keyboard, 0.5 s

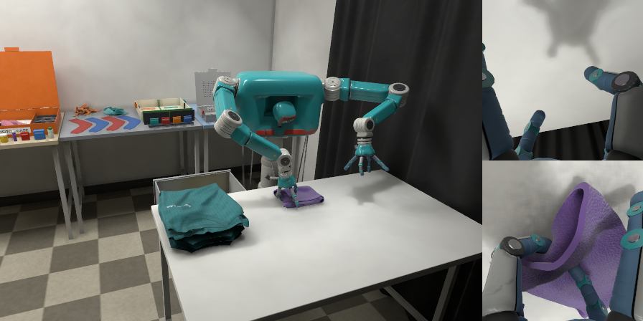R 245 799 1469, 19 98 8, 90 -21 37, 30, tips 0 -25 121, 89 0 115, 0 19 119, -89 0 115. L 593 662 1487, 11 95 -28, 65 15 75, 69, tips 0 41 123, 96 0 108, 0 -41 123, -97 0 108. Base. Camera 1615, 1 39 92, 100 -3 0

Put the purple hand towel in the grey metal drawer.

R> d8 w2 i1 l3 x30 thumb 0 10 -6 index -3 0 3 middle 0 -48 -21 ring 6 0 5
